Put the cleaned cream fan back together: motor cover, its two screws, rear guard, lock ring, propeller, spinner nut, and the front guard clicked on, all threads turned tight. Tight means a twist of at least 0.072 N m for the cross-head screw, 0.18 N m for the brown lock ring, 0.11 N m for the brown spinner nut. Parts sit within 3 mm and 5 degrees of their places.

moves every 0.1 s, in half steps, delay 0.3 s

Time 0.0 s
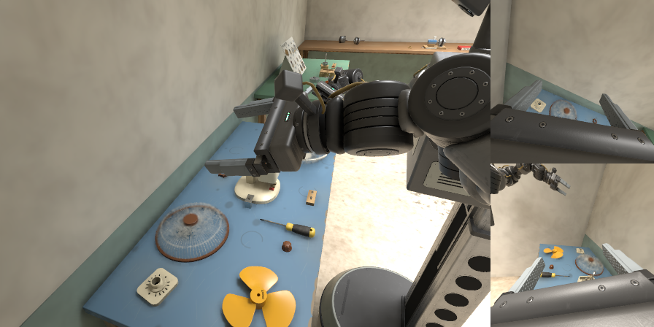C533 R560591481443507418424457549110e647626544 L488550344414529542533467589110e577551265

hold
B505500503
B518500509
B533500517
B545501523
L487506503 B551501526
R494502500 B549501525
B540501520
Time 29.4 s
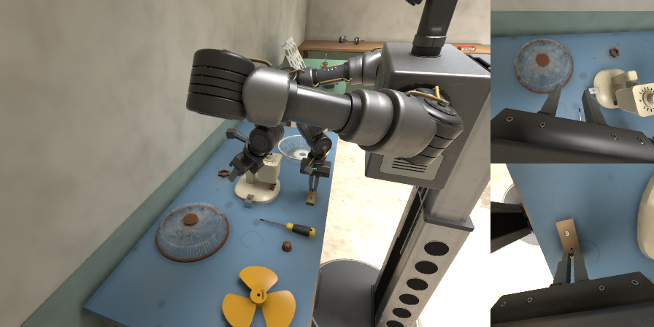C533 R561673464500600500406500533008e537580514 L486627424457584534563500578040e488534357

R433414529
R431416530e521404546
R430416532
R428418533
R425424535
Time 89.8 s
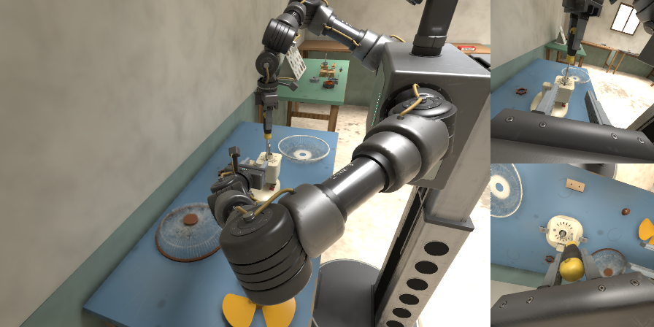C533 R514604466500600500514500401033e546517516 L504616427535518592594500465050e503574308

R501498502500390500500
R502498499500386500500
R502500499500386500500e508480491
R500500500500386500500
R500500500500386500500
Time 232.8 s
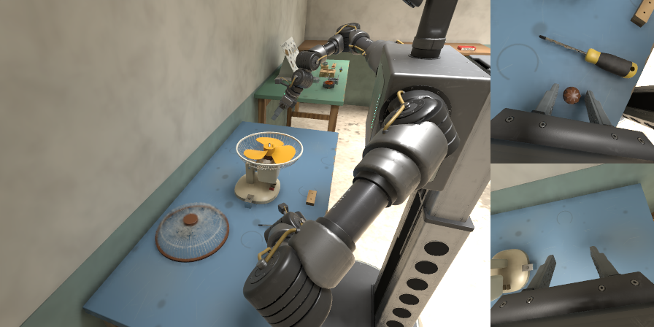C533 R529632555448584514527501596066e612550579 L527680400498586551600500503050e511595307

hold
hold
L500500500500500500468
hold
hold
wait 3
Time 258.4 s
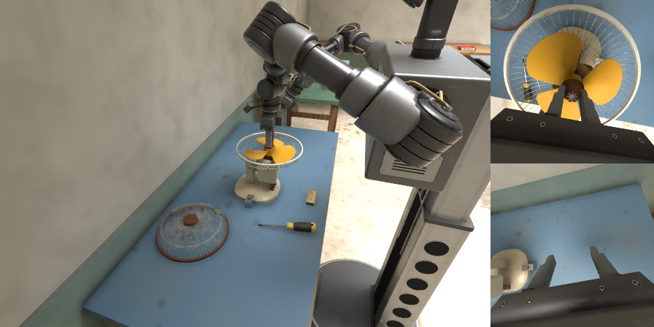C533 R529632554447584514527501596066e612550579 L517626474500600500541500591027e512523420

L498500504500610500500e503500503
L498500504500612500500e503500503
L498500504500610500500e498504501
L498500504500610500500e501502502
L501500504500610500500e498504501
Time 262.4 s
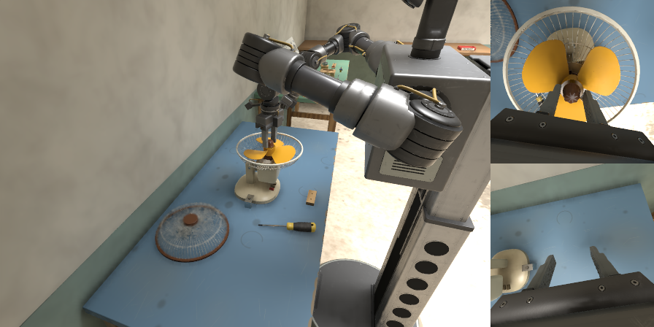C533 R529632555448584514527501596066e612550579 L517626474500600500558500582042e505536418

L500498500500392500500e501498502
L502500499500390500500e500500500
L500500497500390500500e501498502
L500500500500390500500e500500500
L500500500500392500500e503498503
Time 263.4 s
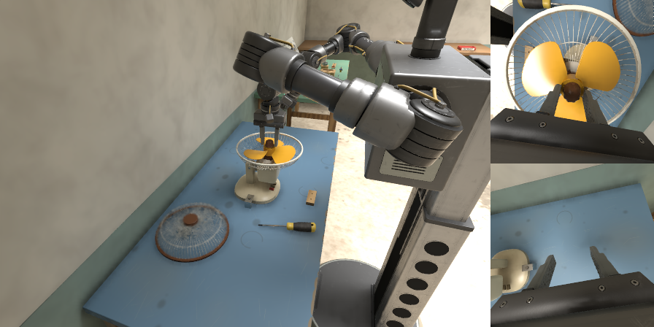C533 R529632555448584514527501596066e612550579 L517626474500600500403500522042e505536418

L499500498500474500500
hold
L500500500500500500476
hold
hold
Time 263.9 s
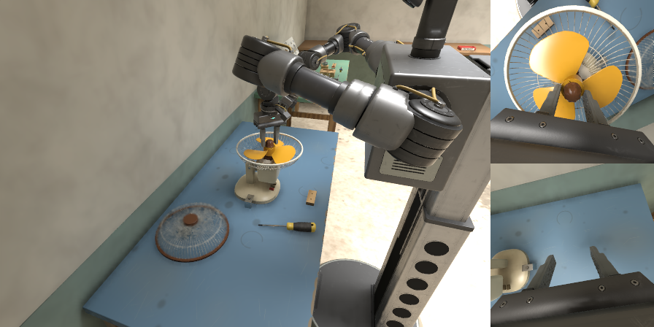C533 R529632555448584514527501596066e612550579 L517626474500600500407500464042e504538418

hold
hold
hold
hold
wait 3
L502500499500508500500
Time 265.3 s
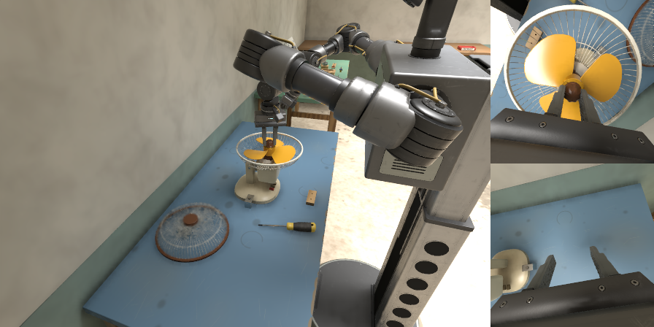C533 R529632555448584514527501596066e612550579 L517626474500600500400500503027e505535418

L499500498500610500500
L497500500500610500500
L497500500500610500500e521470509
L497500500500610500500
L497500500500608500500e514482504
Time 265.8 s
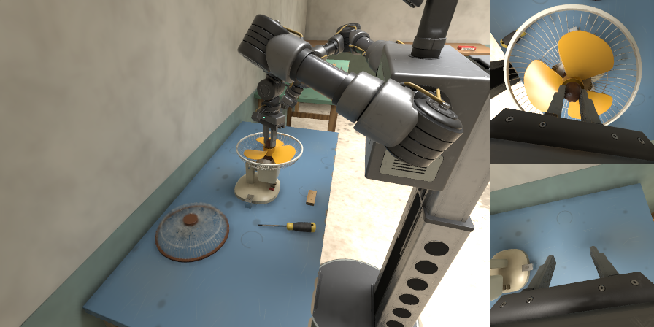C533 R529632555448584514527501596066e612550579 L517626474500600500447500585027e508529419

L497500503500608500500e507492502
L497500503500610500500e501502502
L497500503500610500500e500502503
L497500503500610500500e498504501
L498500504500608500500
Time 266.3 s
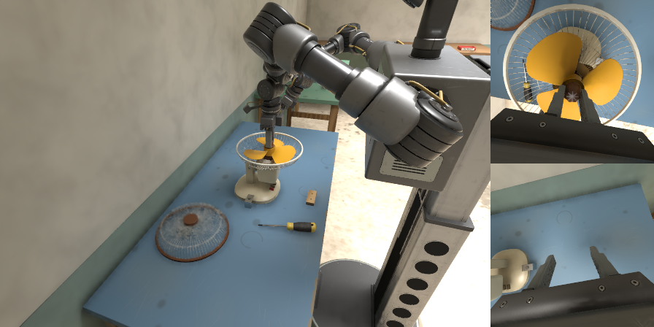C533 R529632554448584514527500596066e612550579 L517626474500600500541500591027e512523420

L498500504500610500500e503500503
L498500504500612500500e498506501
L498500504500610500500e498504501
L500500506500608500500e500504503
L501500504500608500500
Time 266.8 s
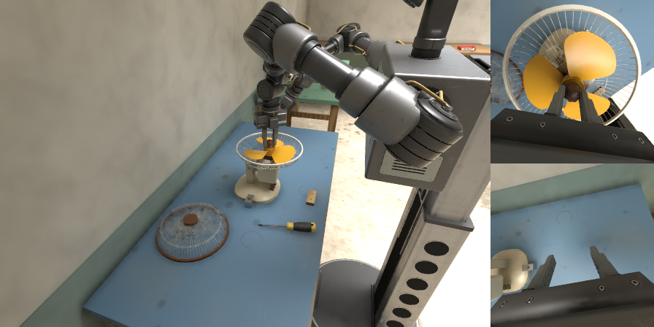C533 R529632554448584514527500596066e612550579 L517626473500600500599500516027e512523420

L501500504500610500500e501500502
L501500504500610500500e500502500
L501500504500610500500e498504501
L503500503500610500500e503500503
L503500503500610500500e501500502
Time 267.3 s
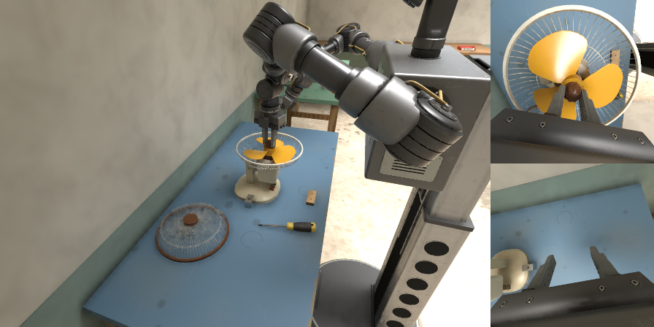C533 R529632555448584514527501596066e612550579 L517626474500600500568500427027e512523420

L503500503500610500500
L503500503500604500500
L503500500500566500500
L503500500500526500500
hold
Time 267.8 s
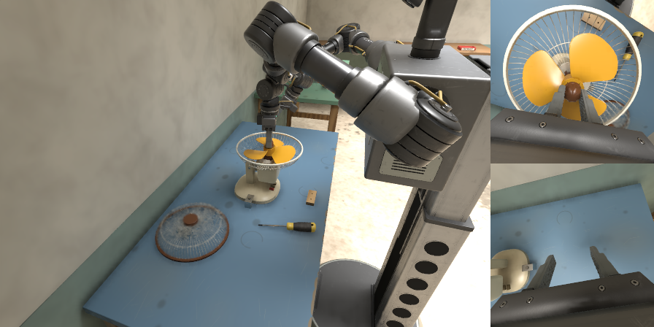C533 R529632555448584514527501596066e612550579 L517627474500600500478499403027e513523421

hold
L503500500500500500515
hold
hold
hold
L500500500500492500500
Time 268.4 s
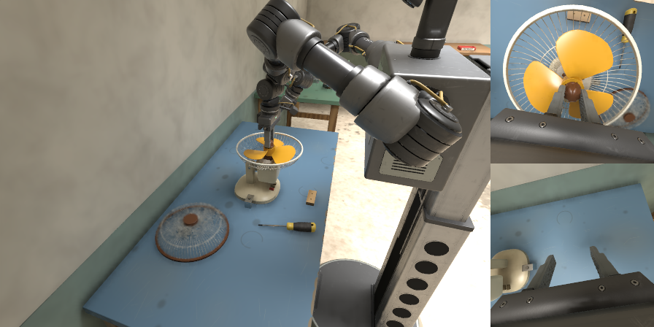C533 R529632555448584514527501596066e612550579 L517627474500600500458499409027e515521421

L499500498500456500500
L499500498500416500500
L500498500500396500500
L500500500501390502500
L500500500501390502500
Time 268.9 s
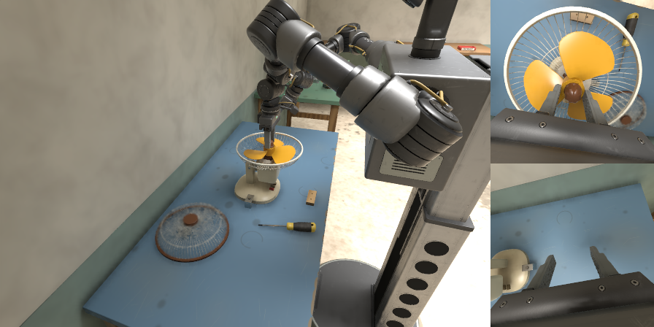C533 R529632555448584514527501596066e612550579 L517627474500600499469499405042e514522421

L500500500500390500500
L500500500500390500500
L500500500500390500500
L500500500500390500500
L500500500500392500500
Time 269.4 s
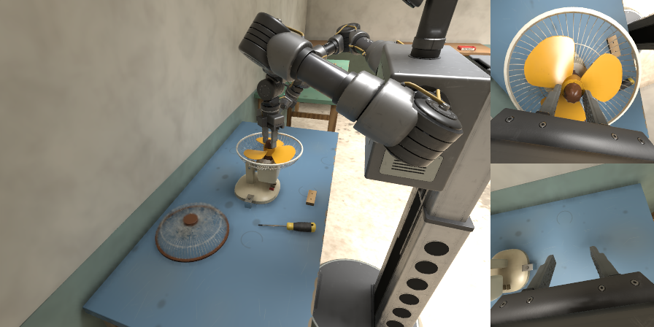C533 R529632555448584514527501596066e612550579 L517626474500600500560500420042e509528419

L502500499501390502500
L500500497501390502500e492516497
L499500498500390500500e500500500
L500500500500390500500
L501500502500390500500e501500502
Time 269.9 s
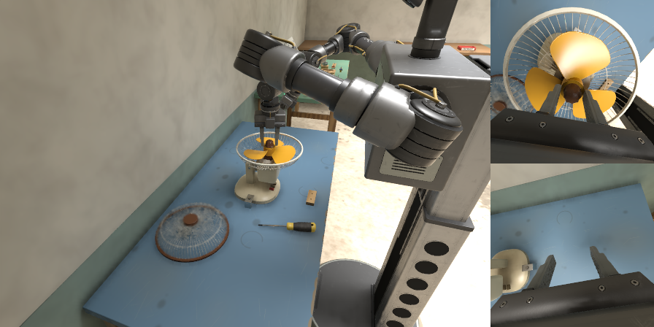C533 R529632555448584514527501596066e612550579 L517627474500600500600500506042e505536418

L500500500500390500500
L499500498500390500500e503492500
L502500499500390500500
L502498499500390500500e504492502
L502500499500390500500
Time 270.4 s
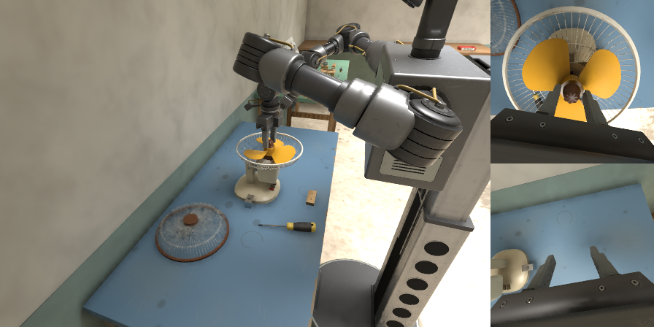C533 R529632555448584514527501596066e612550579 L517627474500600500551500586042e504537418

L500500500500392500500e500498500
L500500500500390500500e500500500
L499500498500390500500e503492500
L500500500500398500500
L500498500500434500500e500500500
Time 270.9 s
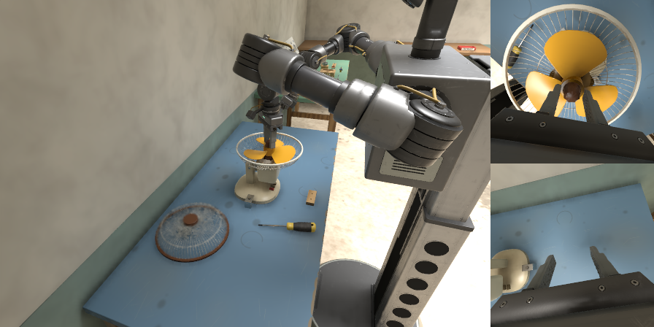C533 R529632555448584514527501596066e612550579 L517627474500600500456500590042e505536418

hold
L500500500500496500500
L500500500500500500476
hold
hold
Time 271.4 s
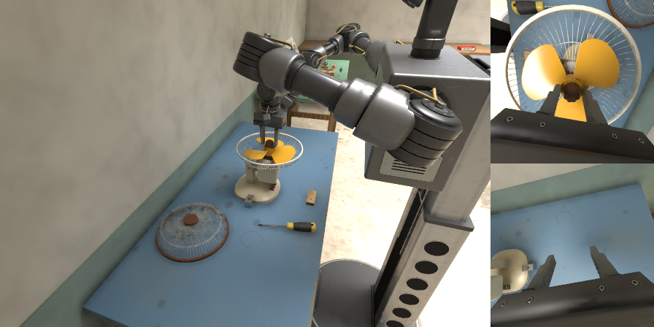C533 R529632555448584514527501596066e612550579 L517627474500600500409500542042e505536418

hold
hold
hold
L500500500500508500500
L500500500501542502500
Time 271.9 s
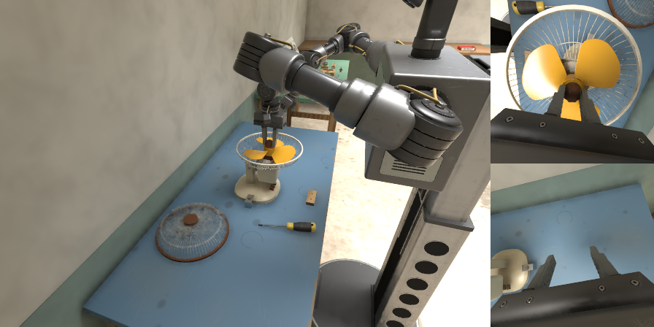C533 R529632555447584514527501596066e612550579 L517627474500600500409500542027e505536418

L500500500501580502500
L500500500500602500500
L498500501500606500500e514472504
L498500501500608500500
L498500501500608500500
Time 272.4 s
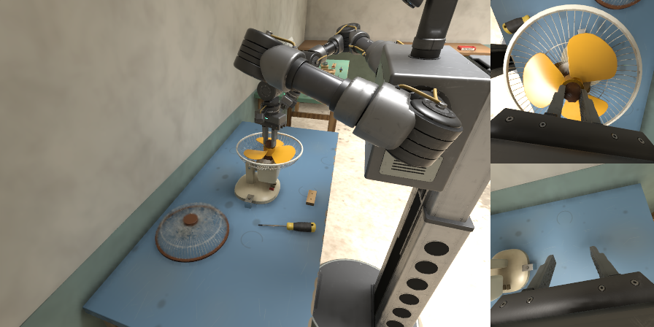C533 R529632555448584514527501596066e612550579 L517627474500600500431500572027e505534418

L498500501500608500500
L498500501500606500500e518470506
L498500501500606500500
L498500501500606500500
L498500501500606500500e507492502
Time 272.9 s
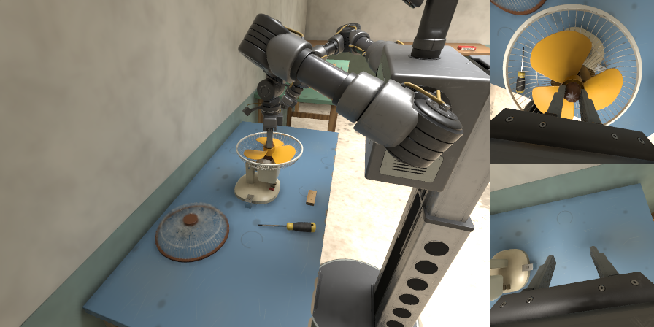C533 R529632554448584514527500596066e612550579 L517627474500600500519500598027e509528419

L500500503500606500500
L500500503500606500500e501500502
L500500503500606500500e496506501
L500500503500606500500
L500500503500606500500e501500502
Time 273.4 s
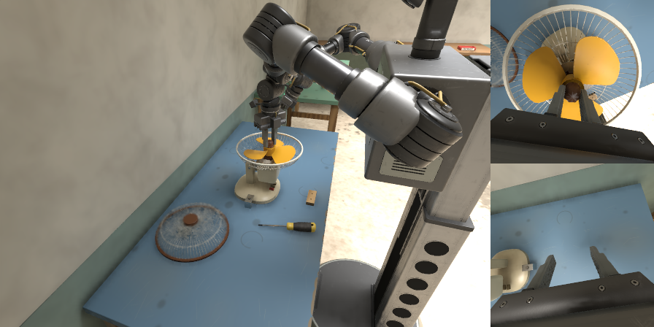C533 R529632554448584514527500596066e612551579 L517627474500600500591500541027e512523420

L500500503500606500500e501502502
L500500503500600500500e497506500
L500500503500566500500
L500500500500530500500e496506498
hold
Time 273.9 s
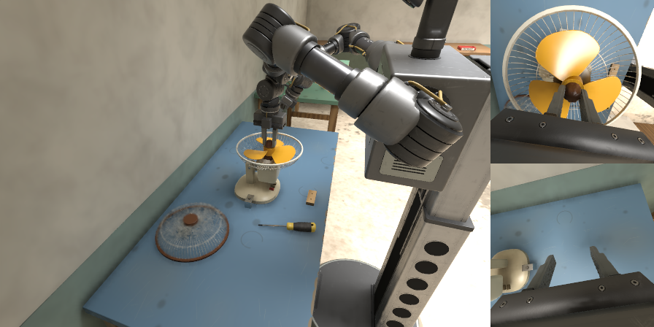C533 R529632555448584514527501596066e612550579 L517627474500600500588500452028e512524420

hold
hold
L497500500500504500514
hold
hold
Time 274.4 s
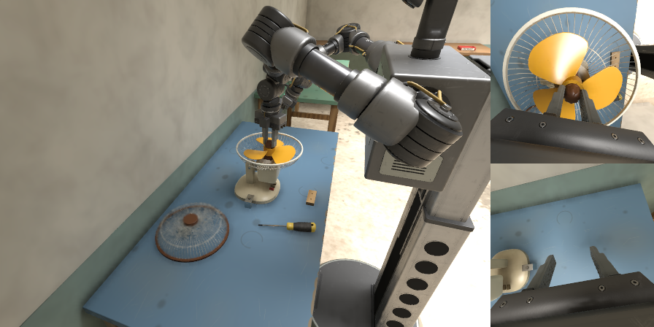C533 R529632555448584514527501596066e612550579 L517627474500600500577500436029e511525420

hold
L502488499
L502468499
L491456489503494500530
L471454475507486502500
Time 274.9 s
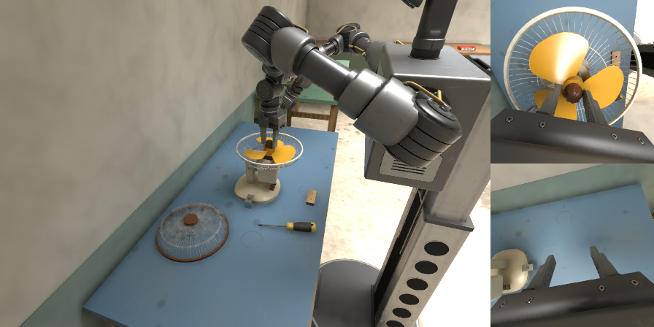C533 R529632555448584514527501596066e612550579 L517627474500600500576500435043e511525420

L451464458510476502500
L435476445513468502500
L427488439515464503500
L425492438515464503500
L429498439515464503500
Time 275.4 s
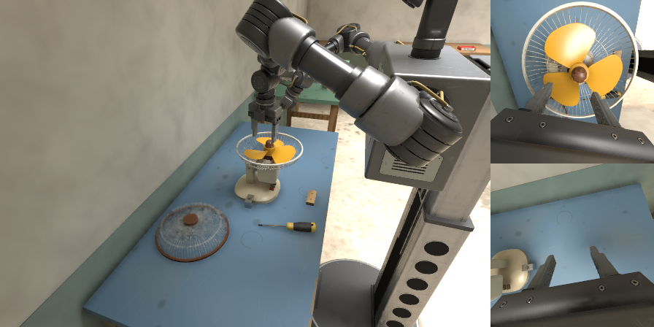C533 R529632555447584514527501596066e612550579 L510617468498600505583504444073e508518411

L431506441514464504500
L432516442514462504500
L433526444515462503500e472522424
L439536444515464503500e474530430
L442544447515464503500
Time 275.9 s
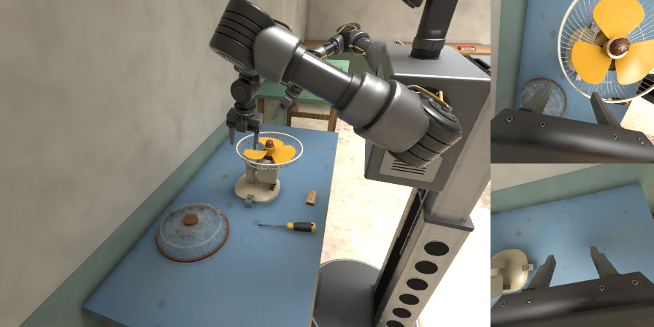C533 R529632555448584514527501596066e612550579 L491616453492598517596512475073e497520387

L444552448514464504500
L444558448515464505500
L447558451517464504500
L450556454515464503500
L455550457515464503500
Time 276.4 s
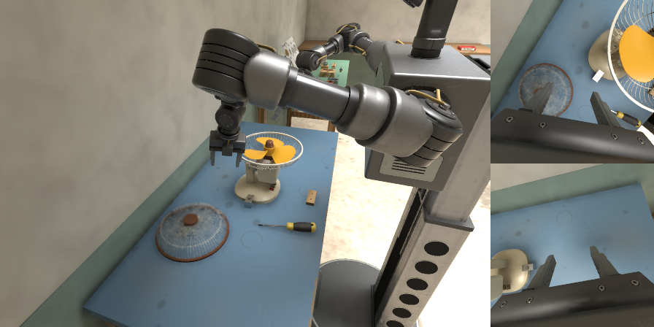C533 R529632555448584514527501596066e612550579 L475627439482595526598516510073e489529369

L459546461514464504500
L464540465515464505500
L467536468517464504500e498554457
L470530471515464503500e500552457
L472528474515464503500
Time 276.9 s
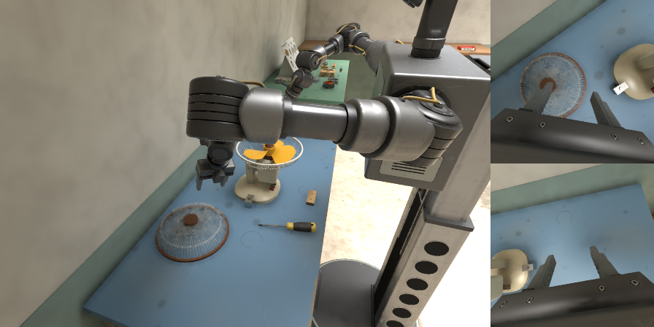C533 R529632554448584514527501596066e612550579 L463641428470590531589515543073e486543355

L475524477515464505500
L479522479515464505500
L479520479515462503500
L479522479515462503500
L480520480514468504500
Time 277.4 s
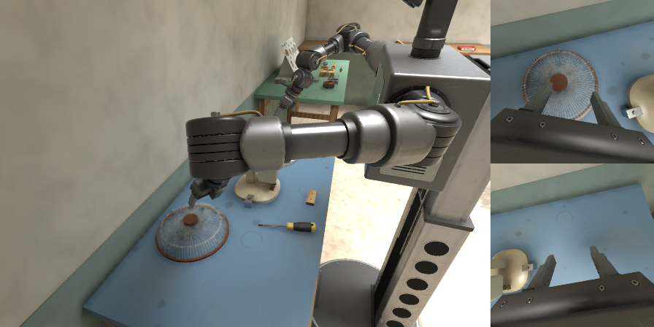C533 R529632554448584514527501596066e612550579 L456649421457585532570509571073e486555346

L484516485511476504500
L491510489507484502500
hold
L500500500
hold
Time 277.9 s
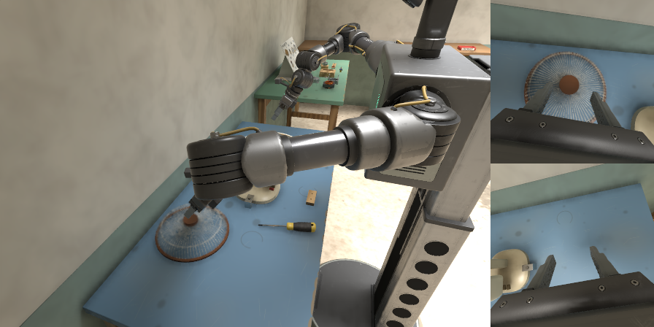C533 R529632554448584514527501596066e612550579 L451653416447580528547501588073e486563343

hold
hold
L494510502
L487524506
L478544511
L471554512e496530530
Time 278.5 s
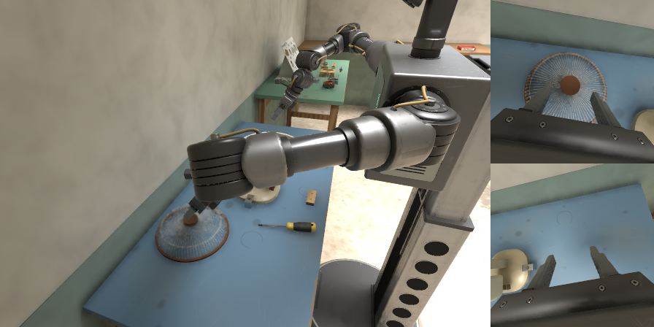C533 R529632555448584514527501596066e612550579 L450654416446580528546500589073e486563343

L475550511e497526527
L481534508e500526518
L490524506e500520513
L493512504
L497506500
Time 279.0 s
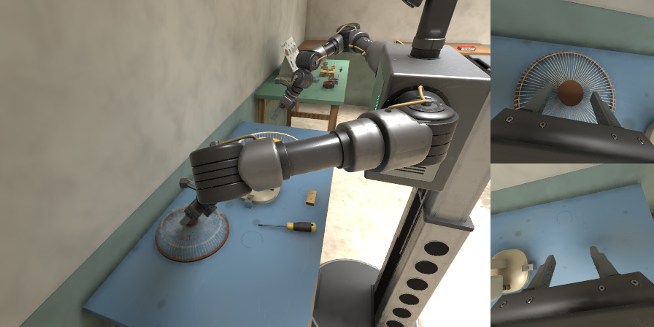C533 R529632555448584514527501596066e612550579 L444665419446580527546500589073e486570348

L500502500
hold
hold
hold
L500500500500500500468
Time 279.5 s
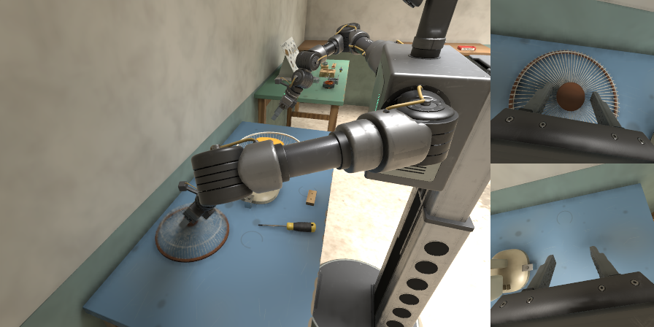C533 R529632555448584514527501596066e612550579 L443668419446580528546500589073e486572350

hold
hold
hold
hold
hold
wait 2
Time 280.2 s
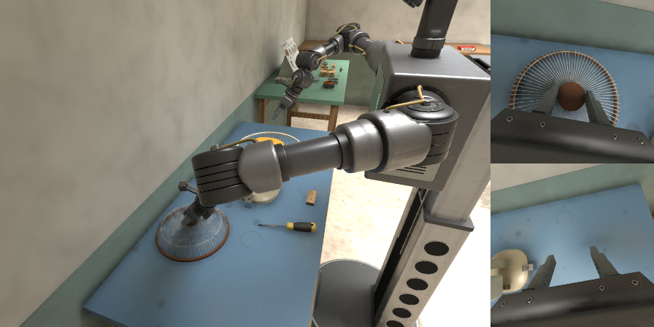C533 R529632555448584514527501596066e612550579 L443668420446580528546500589050e486572350

L500482500
L500460500
L505432503500502500500
L512412505500504500500
L522398510500508500500
L529394515500512500500e502424487
L531392518500512500500
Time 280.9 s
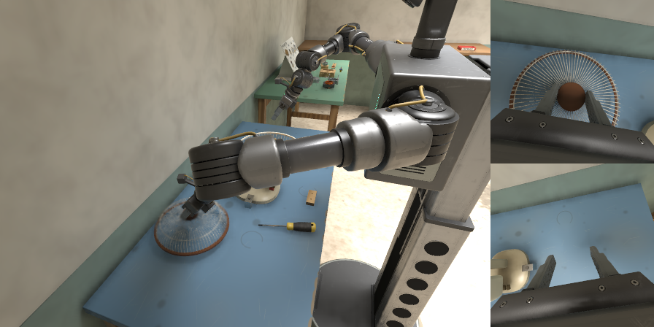C533 R529632555448584514527501596066e612550579 L444658420447580528547500588050e485568348

L534392518499512498500
L534394518499514498500
L534392518500514500500
L535396520500514500500e516428497
L541402526500514500500e516428507
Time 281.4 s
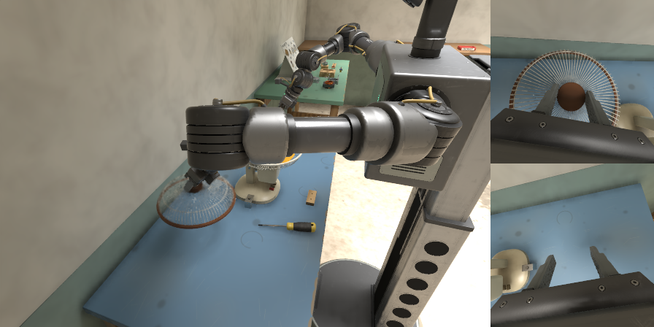C533 R529632555448584514527501596066e612550579 L451631424450580533555500583050e486549345

L550416536500514500500e514436520
L559430547500512500500e512444535
L569448559500512500500e507452552
L577462568500514500500e508456567
L581474573500514500500
